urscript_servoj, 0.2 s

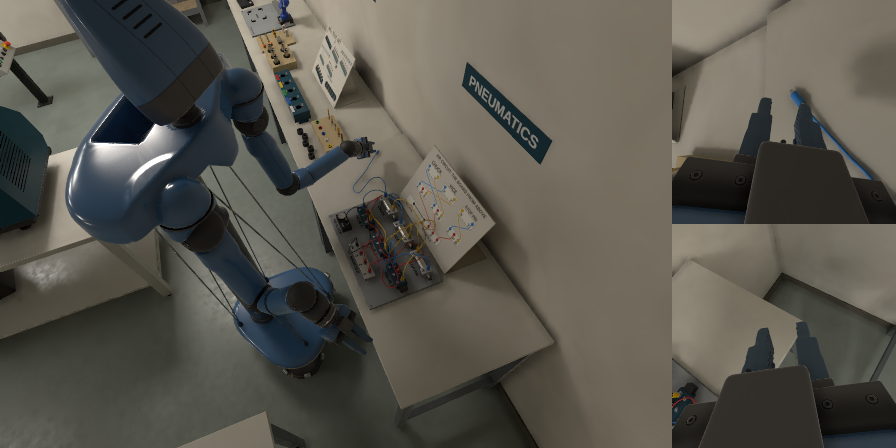R joints 20 5 140 0 -95 0, 504 -372 1137, 72 -26 -65, -34 -94 0, 26. L joints 48 2 90 -16 -41 -36, 411 646 878, 38 70 -60, 24 -71 -66, 27. Torso joints 736. Base. Camera 576 -658 2134, -17 55 -82, 98 16 -10
servoj([0.3562, 0.0901, 2.4412, 0.0052, -1.6623, -0.0017]) # right
rq_move(183) # right
servoj([0.8418, 0.0358, 1.5702, -0.2764, -0.7154, -0.6366]) # left
rq_move(183) # left
set_torso([0.736])
set_base([0.000, 0.000, 0.0000])

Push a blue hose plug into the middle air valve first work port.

servoj([0.8310, 0.0324, 1.5686, -0.3183, -0.7123, -1.0112]) # left
set_base([0.000, 0.000, -0.0004])
